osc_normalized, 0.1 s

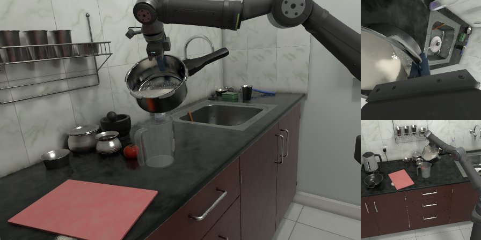R 698 -332 457, -17 -55 -82, -24 -78 58, 3. Camera 769 630 528, -12 -95 -28, -99 15 -8

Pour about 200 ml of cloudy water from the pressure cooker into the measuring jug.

[0.006, 0.016, 0.008, -0.024, 0.000, -0.001, 0.99]
